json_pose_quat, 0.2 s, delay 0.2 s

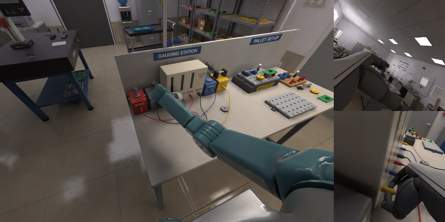R 657 -283 38, 46 -3 -89, -6 -100 0, 1, tips 17 35 106, 19 57 107, 7 46 62. L 143 417 633, 99 12 -4, 10 -92 -37, 96, tips 15 12 123, 21 -106 124, 4 -106 125. Base. Head -22 45. Camera 134 -31 544, 66 -27 -71, -38 -93 0
{"right": {"position": [0.657, -0.283, 0.038], "rotation": [0.009, 0.971, -0.027, 0.239], "gripper": 0.001, "thumb": [0.017, 0.035, 0.106], "index": [0.019, 0.057, 0.107], "middle": [0.007, 0.046, 0.062]}, "left": {"position": [0.143, 0.417, 0.633], "rotation": [0.172, -0.716, 0.093, -0.670], "gripper": 0.096, "thumb": [0.015, 0.012, 0.123], "index": [0.021, -0.106, 0.124], "middle": [0.004, -0.106, 0.125]}, "base": [0.000, 0.000, 0.000], "head": [-0.388, 0.784]}

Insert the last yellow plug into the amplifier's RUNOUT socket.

{"right": {"rotation": [0.009, 0.970, -0.027, 0.240], "gripper": 0.007, "thumb": [0.017, 0.030, 0.106], "index": [0.018, 0.061, 0.107]}, "left": {"position": [0.142, 0.417, 0.633]}}
